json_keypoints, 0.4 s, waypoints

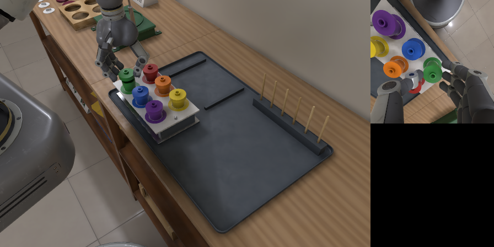R 501 238 130, -1 1 -100, -49 87 1, 44, tips 0 -33 176, 30 31 178, 0 34 178, -30 30 178. Camera 50 -412 690, 50 47 -73, 63 -77 -6
{"arm": {"points": [502.8, 236.7, 250.1, 516.9, 209.6, 129.6, 485.7, 265.7, 130.5], "thumb": [0.0, -33.4, 175.9], "index": [30.3, 30.6, 177.9], "middle": [0.0, 34.1, 178.1], "ring": [-30.3, 30.0, 177.8]}}

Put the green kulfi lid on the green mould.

{"arm": {"points": [503.0, 235.4, 245.7, 513.6, 215.7, 125.3, 489.7, 258.7, 126.2], "thumb": [0.0, -30.5, 175.4], "index": [30.3, 31.2, 178.0], "middle": [0.0, 29.6, 177.4], "ring": [-30.3, 30.4, 177.9]}}
